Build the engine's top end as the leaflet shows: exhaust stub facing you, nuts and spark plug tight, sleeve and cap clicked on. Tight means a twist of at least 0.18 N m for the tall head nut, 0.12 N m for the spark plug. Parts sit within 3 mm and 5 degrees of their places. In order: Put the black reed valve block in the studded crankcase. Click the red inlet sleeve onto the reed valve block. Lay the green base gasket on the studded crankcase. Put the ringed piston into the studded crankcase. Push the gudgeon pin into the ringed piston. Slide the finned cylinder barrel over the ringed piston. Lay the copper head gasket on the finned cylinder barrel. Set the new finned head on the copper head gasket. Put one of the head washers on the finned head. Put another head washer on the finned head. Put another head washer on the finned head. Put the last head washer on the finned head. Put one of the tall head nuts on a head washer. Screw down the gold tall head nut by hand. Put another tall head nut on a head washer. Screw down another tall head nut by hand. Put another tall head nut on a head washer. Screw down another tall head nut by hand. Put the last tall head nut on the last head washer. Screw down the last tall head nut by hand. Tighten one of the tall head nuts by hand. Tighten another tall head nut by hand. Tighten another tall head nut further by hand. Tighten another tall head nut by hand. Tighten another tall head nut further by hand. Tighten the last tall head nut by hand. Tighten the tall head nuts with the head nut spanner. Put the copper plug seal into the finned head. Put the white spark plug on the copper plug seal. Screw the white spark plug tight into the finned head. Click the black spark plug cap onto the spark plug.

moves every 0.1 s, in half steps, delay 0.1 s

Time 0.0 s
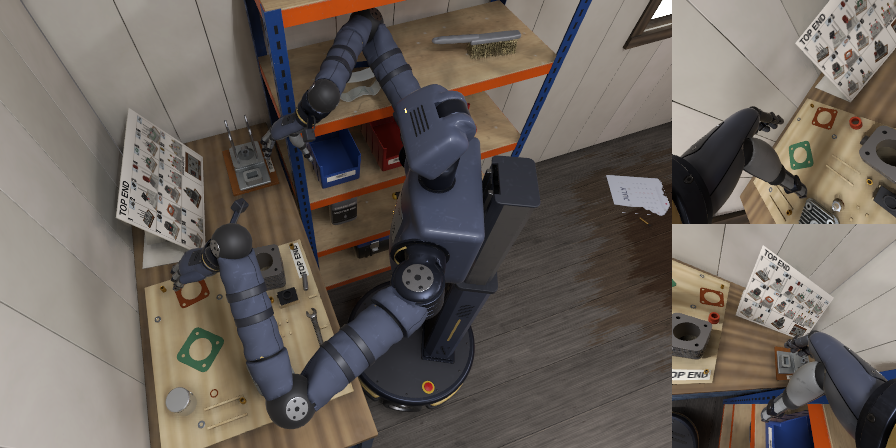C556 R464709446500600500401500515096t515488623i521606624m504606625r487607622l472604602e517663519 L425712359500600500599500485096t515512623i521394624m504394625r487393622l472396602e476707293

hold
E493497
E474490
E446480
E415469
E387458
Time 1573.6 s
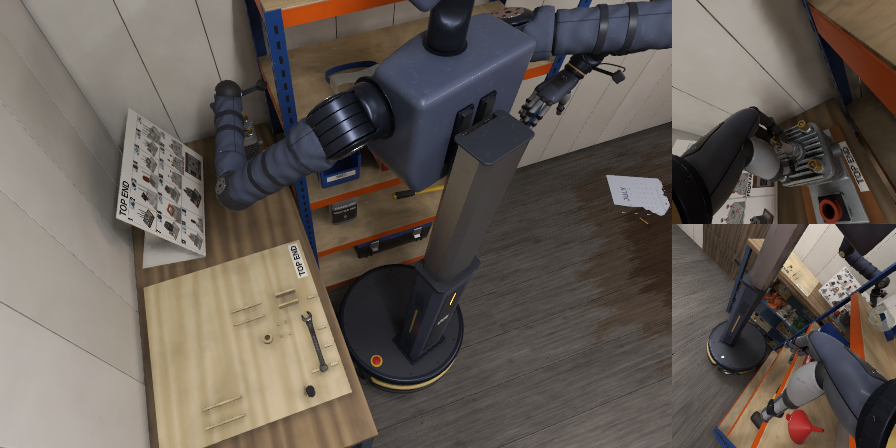C556 R648723490500600500412500453096t515488623i521606624m504606625r487607622l472604602e670623447 L415735506500600500549500413016t515476625i515430625m505460564r490462559l479462554e438694406

hold
L500502500
L500504500
L500506500
L500506500
hold
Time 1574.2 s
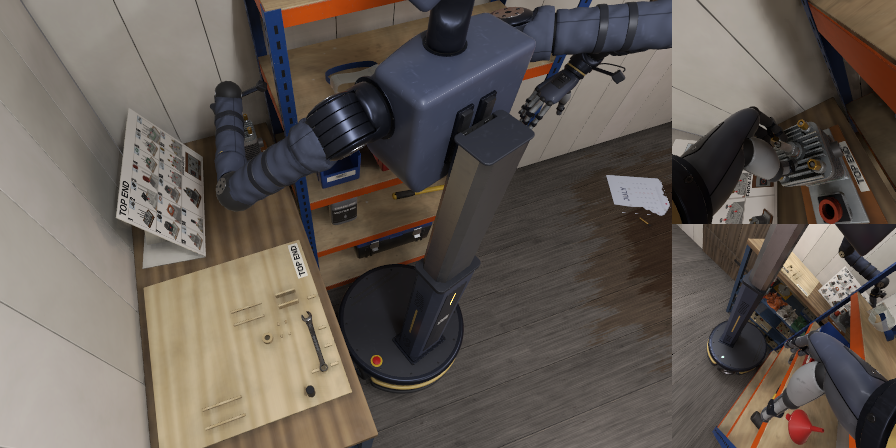C556 R648723490500600500412500453096t515488623i521606624m504606625r487607622l472604602e670623447 L415736506500600500549500413016t515476625i515430625m505460564r490462559l479462554e438695406

L502502500
hold
L500500500
hold
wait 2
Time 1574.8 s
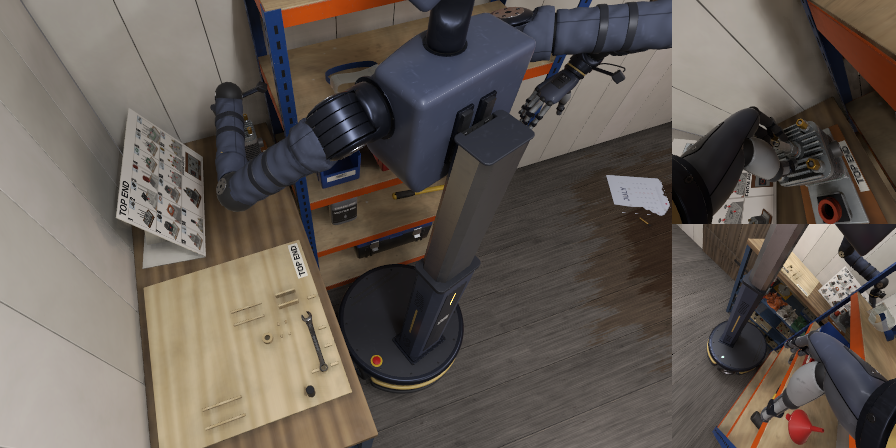C556 R648723490500600500412500453096t515488623i521606624m504606625r487607622l472604602e670623447 L415736506500600500549500413016t515476625i515430625m505460564r490462559l479462554e438695406

hold
Lt500493500i500504500m501497511r500497507l500499506
hold
Lt500493499i500504500
Lt500494499i500505500l500499501
Lt500497500
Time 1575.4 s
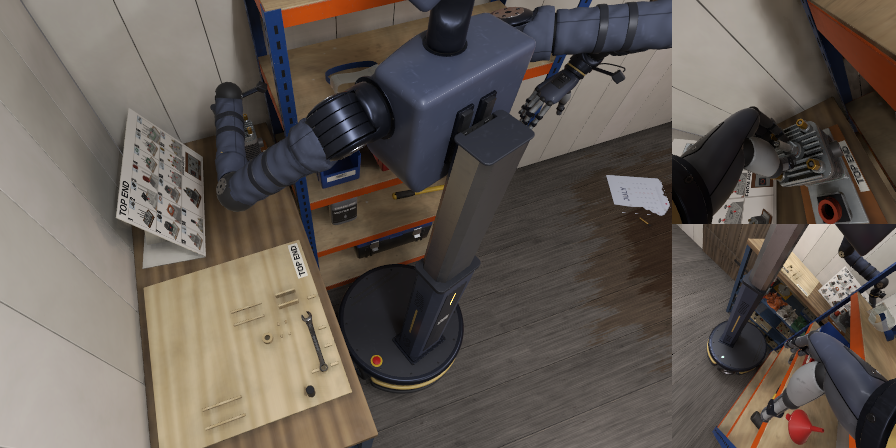C556 R648723490500600500412500453096t515488623i521606624m504606625r487607622l472604602e670623447 L415736506500600500549500413009t515470625i516434625m506457574r490460566l479462560e438695406

Lt500499500i500501500
Lt501491497i501509497m500500498r500500499l500500499
Lt502482494i503517494m500500497r500500497l501500497
Lt502477492i503521492m500500497
Lt502482494i502517494m500500497r500500497l501499497
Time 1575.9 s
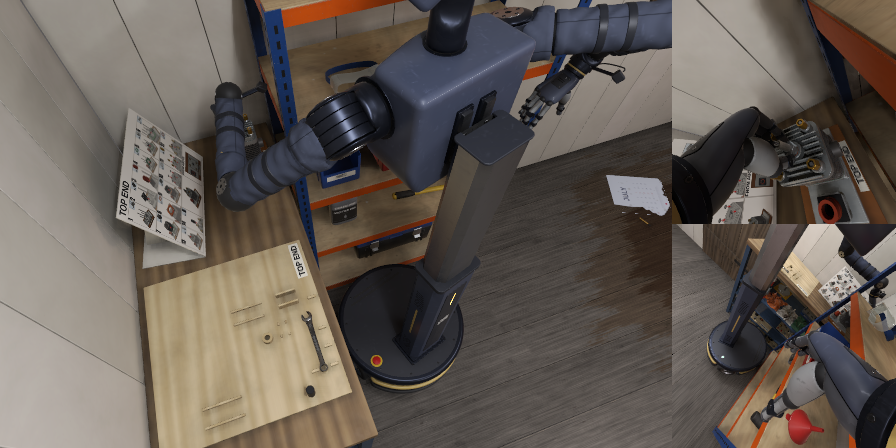C556 R648723490500600500412500453096t515488623i521606624m504606625r487607622l472604602e670623447 L415736506500600500549500413006t515468624i516437625m506457572r490460564l479461558e438695406

Lt502489497i501510497m500500497r500500497l501499497
Lt502490497i502509497m500500497
Lt502491497i501508498m500500497r500500497l500500498
Lm500500497l500500498
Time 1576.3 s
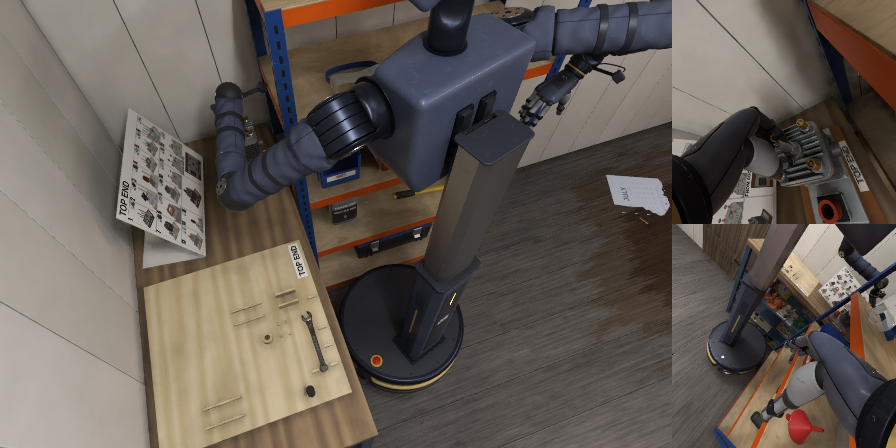C556 R648723490500600500412500453096t515488623i521606624m504606625r487607622l472604602e670623447 L415736506500600500549500413006t515468624i516437625m507457569r490460560l479460555e438695406

Lm500500497r500499497l500500498
Lm500500497l500499498
hold
Lm500499498r500499499l500499499
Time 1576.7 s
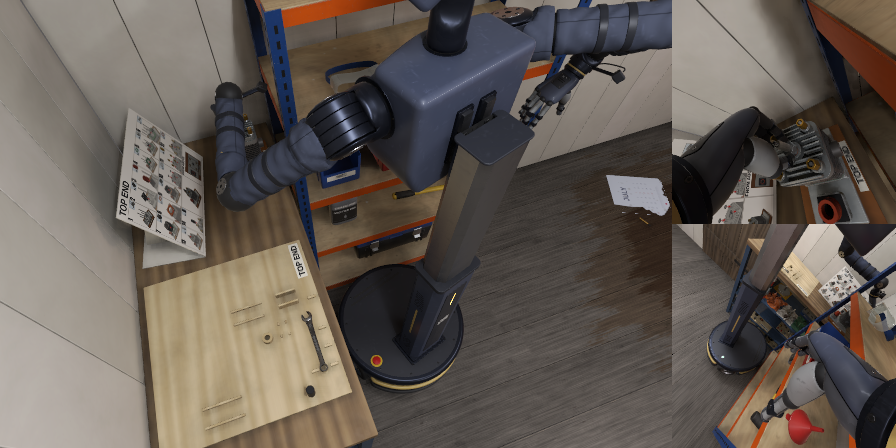C556 R648723490500600500412500453096t515488623i521606624m504606625r487607622l472604602e670623447 L415736506500600500549500413007t515468624i515436625m507456564r490459557l478459552e438695406

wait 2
L500500500500512500500m500499499r499499499
L500500500500526500500
L500498500500532500500
L499498502500530500500
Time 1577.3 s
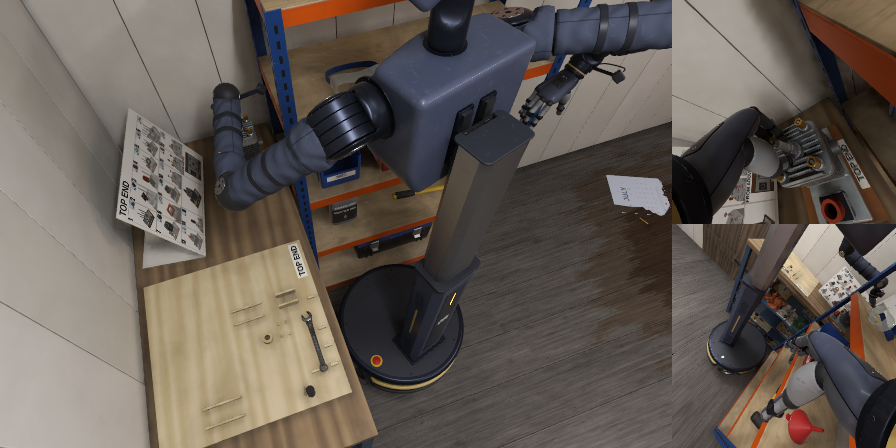C556 R648723490500600500412500453096t515488623i521606624m504606625r487607622l472604602e670623447 L415736506500600500541500409007t515468624i515436625m507455563r490458556l478459551e437694405

L500498502500518500500
hold
Lt498491497
Lt498489497i502511497
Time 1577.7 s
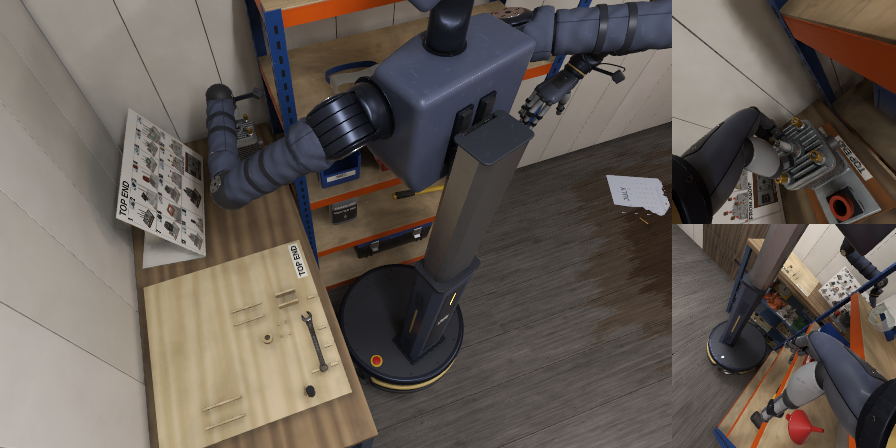C556 R648723490500600500412500453096t515488623i521606624m504606625r487607622l472604602e670623447 L415736506500600500527500404007t517468624i515437625m507455562r490457556l478459551e436692405

hold
Lt498490497i502509497
Lt498487496i502511496
Lt498485495i502514495
Lt499483494i503516495
Lt499481493i503518494
Lt499479492i503520492
L500500500500504500500
L500500500500516500500
L500498502500528500500
L500498502500522500500
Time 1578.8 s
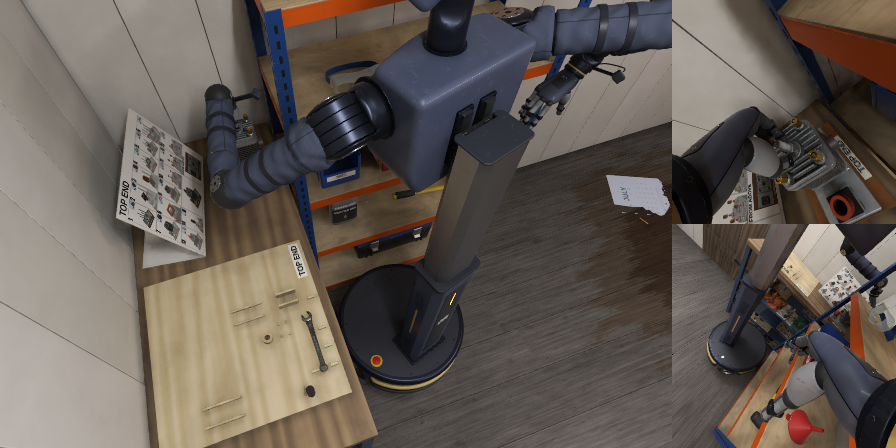C556 R648723490500600500412500453096t515488623i521606624m504606625r487607622l472604602e670623447 L415736506500600500523500403006t516467624i515438625m507455562r490457556l478459551e435691405

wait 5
Lt497479492
hold
hold
L500498502500516500500
